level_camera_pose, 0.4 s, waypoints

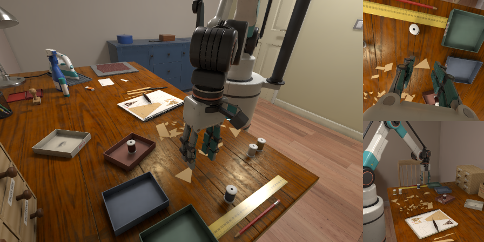R 59 310 338, -1 100 0, -86 0 -50, 52. Camera 425, 2 53 85, 100 -5 0
R515578335499600500414500450052

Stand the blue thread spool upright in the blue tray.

R537584322500600500414500450052
